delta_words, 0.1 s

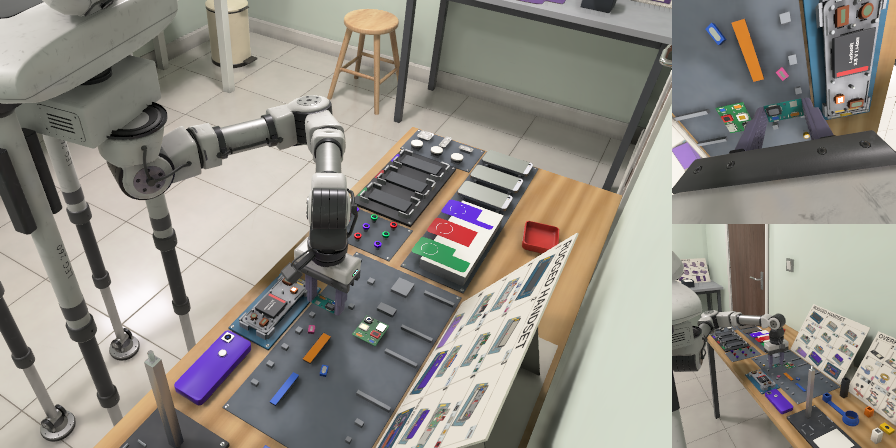R 6 819 730, 0 100 0, -85 0 52, 49. Base. Camera 870, 2 65 76, 100 -3 0

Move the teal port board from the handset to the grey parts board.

R right 56 down 5 away 10 tipaway 0 close 10 B500500500
